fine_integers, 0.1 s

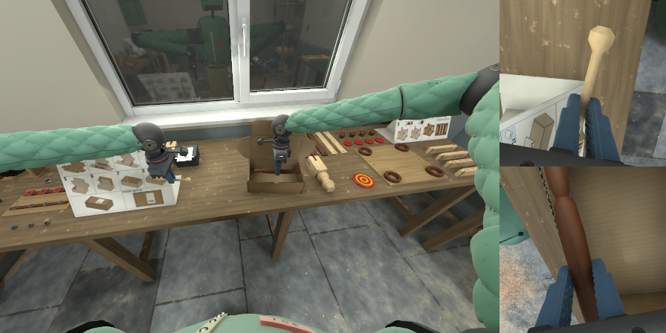R 682 -123 130, -17 1 -99, 98 -3 -17, 20. L 592 312 172, 8 1 -100, -100 1 -8, 8. Base. Head 0 43. Camera 146 2 663, 73 0 -69, 0 -100 0
68192,-12293,12952,-21590,-20937,1717,2036,59160,31176,17167,-21691,21821,-808,753,0,0,0,4,7495

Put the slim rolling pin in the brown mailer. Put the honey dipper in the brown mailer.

68210,-12263,13042,-21597,-20943,1726,13,63211,26370,17179,-21514,22016,-1001,41,-2,-1,-2,9,7491
